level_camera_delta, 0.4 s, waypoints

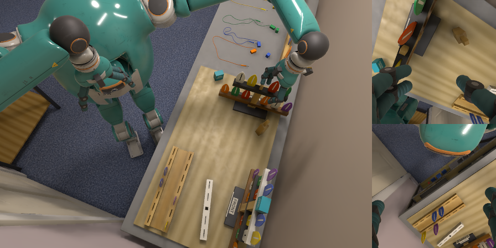R -229 606 337, 0 100 0, 82 0 57, 126, tips 0 -75 146, 12 74 147, -12 74 147. L 281 732 416, -18 98 1, 8 2 -100, 57, tips 0 38 145, 12 -37 147, -12 -36 147. Base. Camera 985, -1 93 37, 100 1 0

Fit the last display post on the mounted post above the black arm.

R500499500500500500500 L524577436503450480501t500500500i500500500m500500500 B500500500
